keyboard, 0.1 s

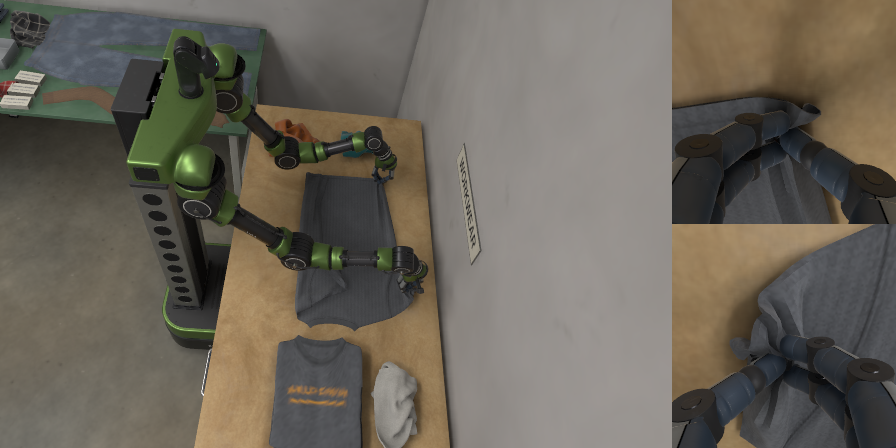R 424 1583 832, 0 100 0, -96 0 -27, 0, tips 0 -7 145, 12 6 147, -12 6 147. L 356 1601 1344, 0 100 0, 96 0 -26, 0, tips 0 6 146, 12 -4 146, -12 -5 147. Base. Camera 2432, 8 82 57, 99 -10 0

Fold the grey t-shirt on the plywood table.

R> a9 r9 L> a3 r4
